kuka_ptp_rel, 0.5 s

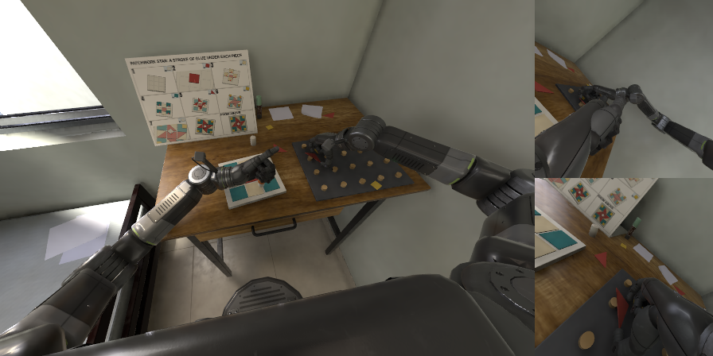R joints 56 65 -64 107 58 -52 33, 495 -279 990, 3 8 -100, 97 24 5, 35, tips 15 13 110, 16 81 111, 6 44 75, -10 40 66, -21 39 60. L joints 36 22 -52 94 133 -47 1, 345 -99 1100, -70 -72 5, -71 69 -14, 0, tips 54 -100 78, 23 -47 56, 6 -37 54, -12 -35 50, -28 -38 62. Torso joints 388. Base. Head -10 52. Camera 66 -15 1473, 60 -11 -79, -17 -98 0

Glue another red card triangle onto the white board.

R: PTP_REL {A1 -0.38, A2 -0.10, A3 -0.10, A4 -0.18, A5 -0.35, A6 0.40, A7 0.08}
R: GRIP(26.5)
R: SET_thumb({thumb_x 0.9, thumb_y 6.3, thumb_z -3.5})
R: SET_index({index_x 1.1, index_y -6.1, index_z -4.1})
L: PTP_REL {A1 -1.24, A2 -0.39, A3 0.71, A4 -1.92, A5 0.21, A6 -1.85, A7 -2.42}
